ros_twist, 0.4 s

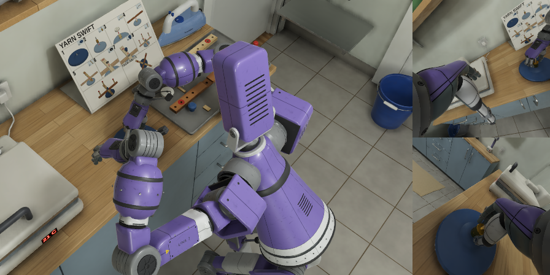R 516 7 69, 0 0 -100, 3 100 0, 34, tips 15 22 124, 23 71 125, 6 71 126, -10 40 66. L 375 279 336, 0 0 -100, -100 0 0, 96, tips 15 12 123, 21 -106 124, 4 -106 125, -13 -107 122. Base. Camera -130 843 1465, 25 -55 -80, -86 -50 8

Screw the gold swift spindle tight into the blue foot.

right_twist: {linear: {x: 0.002, y: 0.002, z: -0.001}, angular: {x: 0.01, y: 0.00, z: 1.79}}
right_gripper: {position: 0.034}
right_thumb: {thumb_x: 0.000, thumb_y: 0.000, thumb_z: 0.000}
right_index: {index_x: 0.000, index_y: 0.000, index_z: 0.000}
right_middle: {middle_x: 0.000, middle_y: 0.000, middle_z: 0.000}
right_ring: {ring_x: 0.000, ring_y: 0.000, ring_z: 0.000}
left_twist: {linear: {x: 0.000, y: 0.000, z: 0.000}, angular: {x: 0.00, y: 0.00, z: 0.00}}
left_gripper: {position: 0.096}
left_thumb: {thumb_x: 0.000, thumb_y: 0.000, thumb_z: 0.000}
left_index: {index_x: 0.000, index_y: 0.000, index_z: 0.000}
left_middle: {middle_x: 0.000, middle_y: 0.000, middle_z: 0.000}
left_ring: {ring_x: 0.000, ring_y: 0.000, ring_z: 0.000}
cmd_vel: {linear: {x: 0.000, y: 0.000}, angular: {z: 0.000}}
